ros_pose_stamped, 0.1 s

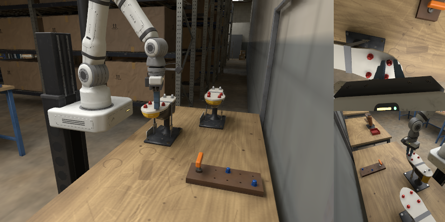R 418 -95 197, 0 0 -100, 26 -97 0, 22. Camera 717 -894 442, -29 91 -30, 95 31 0
pose: {position: {x: 0.4178, y: -0.0951, z: 0.1974}, orientation: {x: 0.991, y: 0.132, z: 0.001, w: 0.000}}
gripper: {position: 0.0220}

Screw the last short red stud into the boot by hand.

pose: {position: {x: 0.4179, y: -0.0951, z: 0.1972}, orientation: {x: 0.989, y: 0.150, z: 0.001, w: 0.000}}
gripper: {position: 0.0280}
